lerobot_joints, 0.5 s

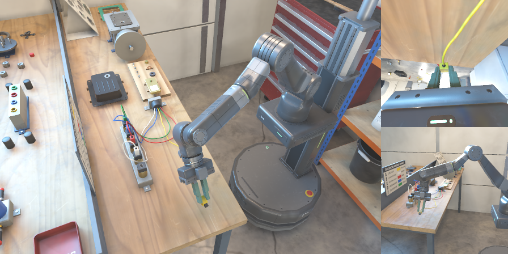R joints -15 55 50 39 66 85, 709 258 70, 4 61 -79, -99 -8 -12, 19. Torso joints 403. Base. Camera 993 684 932, -33 -61 -72, -88 47 1
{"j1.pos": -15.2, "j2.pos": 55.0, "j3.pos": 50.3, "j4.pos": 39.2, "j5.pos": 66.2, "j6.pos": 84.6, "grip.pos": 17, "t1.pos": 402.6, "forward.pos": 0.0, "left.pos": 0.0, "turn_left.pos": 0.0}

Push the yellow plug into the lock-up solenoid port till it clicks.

{"j1.pos": -17.2, "j2.pos": 50.2, "j3.pos": 48.1, "j4.pos": 23.1, "j5.pos": 69.1, "j6.pos": 78.5, "grip.pos": 0, "t1.pos": 402.6, "forward.pos": 0.0, "left.pos": -0.1, "turn_left.pos": 0.0}
